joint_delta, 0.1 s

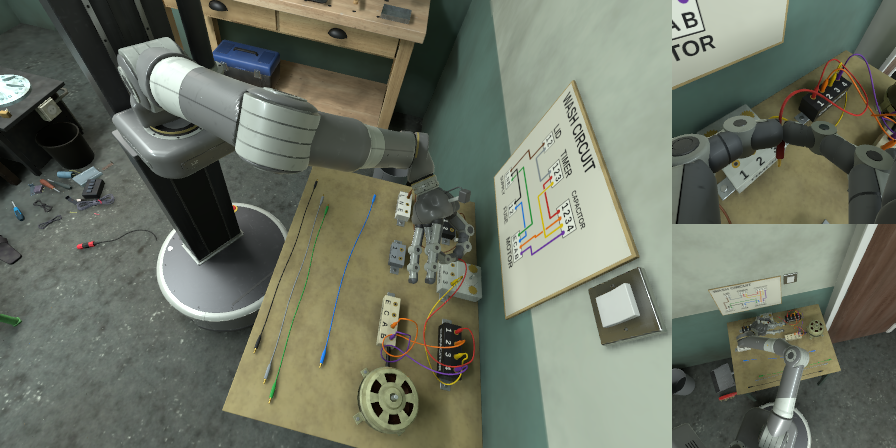R joints 4 71 60 100 77 -103 60, 734 275 139, 86 -24 -46, -23 -97 8, 0, tips 0 -13 157, 30 115 165, 0 7 160, -30 114 166. Torso joints 771. Base. Camera 706 -200 760, -31 45 -84, 71 70 11

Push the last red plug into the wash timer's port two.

R447543455437434471543500t500504498i500499501m500493496r500497502
